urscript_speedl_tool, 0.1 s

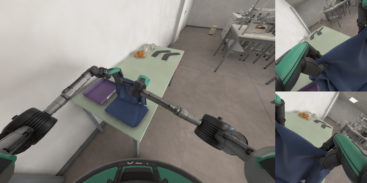R 17 435 472, -2 92 40, 35 -37 86, 3, tips 14 33 124, 21 50 125, 3 52 125, -12 44 120, -27 78 110. L -121 442 551, 35 92 18, -55 36 -76, 2, tips 21 -35 124, 22 -54 127, 2 -49 124, -11 -44 120, -27 -49 109. Base. Head 0 46. Camera 1459, 0 73 69, 100 0 0

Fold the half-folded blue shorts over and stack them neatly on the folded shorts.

speedl(in_tool([-0.016, 0.072, 0.037, -0.09, -0.02, -0.02]), a=5) # right
rq_move(255) # right
set_thumb([0.000, 0.000, 0.000]) # right
set_index([0.000, 0.000, 0.000]) # right
set_middle([0.000, 0.000, 0.000]) # right
set_ring([0.000, 0.000, 0.000]) # right
set_little([0.000, 0.000, 0.000]) # right
speedl(in_tool([-0.018, -0.075, 0.030, 0.14, -0.03, 0.03]), a=5) # left
rq_move(255) # left
set_thumb([0.000, 0.000, 0.000]) # left
set_index([0.000, 0.000, 0.000]) # left
set_middle([0.000, 0.000, 0.000]) # left
set_ring([0.000, 0.000, 0.000]) # left
set_little([0.000, 0.000, 0.000]) # left
set_base([0.000, 0.000, 0.00])
set_head([0.00, 0.00])
